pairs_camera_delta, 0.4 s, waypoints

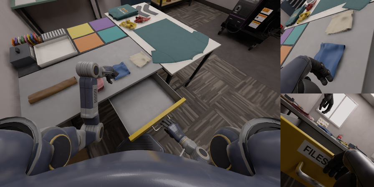R 163 227 658, -34 1 94, -46 -88 -15, 38, tips 15 20 124, 21 73 126, 4 73 125, -13 74 122, -27 76 109. L -186 -90 634, 0 50 87, -13 86 -50, 25, tips 15 -27 124, 24 -66 125, 7 -67 125, -10 -40 66, -22 -40 59. Base. Head 0 60. Camera 1371, 0 -50 -87

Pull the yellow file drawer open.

R: position x=+2 y=-2 z=-9 rotation rx=-0.1 ry=-0.3 rz=+0.5 grip=-1 thumb thumb_x=+0 thumb_y=+0 thumb_z=+0 index index_x=+0 index_y=+0 index_z=+0 middle middle_x=+0 middle_y=+1 middle_z=+0 ring ring_x=+0 ring_y=+0 ring_z=+0 little little_x=-1 little_y=-1 little_z=+0 | L: position x=-6 y=-58 z=+27 rotation rx=-0.1 ry=-0.9 rz=-1.6 grip=+1 thumb thumb_x=+0 thumb_y=+1 thumb_z=+0 index index_x=+0 index_y=+0 index_z=+0 middle middle_x=+0 middle_y=+0 middle_z=+0 ring ring_x=+0 ring_y=+0 ring_z=+0 little little_x=+0 little_y=+0 little_z=+0 | base forward=+0 left=+0 turn_left=+0.0 | head pan=+0.1 tilt=+0.0
